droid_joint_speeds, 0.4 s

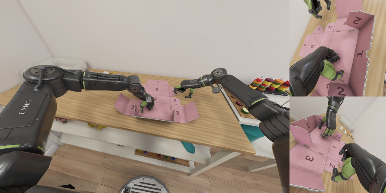R joints 78 36 -73 59 124 -69 -68, 588 -155 74, 4 25 -97, 15 96 25, 34, tips 16 13 110, 15 81 111, 6 44 74, -10 40 66, -21 39 59. L joints 98 30 -109 98 85 -51 24, 485 56 23, -15 15 -98, -67 71 21, 41, tips 15 -19 124, 21 -75 125, 4 -75 125, -12 -76 122, -28 -78 109. Torso joints 381. Base. Head 8 43. Camera 100 11 495, 73 10 -68, 14 -99 0

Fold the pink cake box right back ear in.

[-0.18, -0.23, -0.01, -0.41, 0.03, 0.06, -0.33, 0.64, 0.000, 0.000, 0.000, 0.000, 0.000, 0.000, 0.000, 0.000, 0.000, 0.000, 0.000, 0.000, 0.000, 0.000, 0.000, 0.00, 0.00, 0.00, 0.00, 0.00, 0.00, 0.00, 0.43, 0.000, 0.000, 0.000, 0.000, 0.000, 0.000, 0.000, 0.000, 0.000, 0.000, 0.000, 0.000, 0.000, 0.000, 0.000, 0.000, 0.000, 0.000, 0.000, 0.00, 0.00]
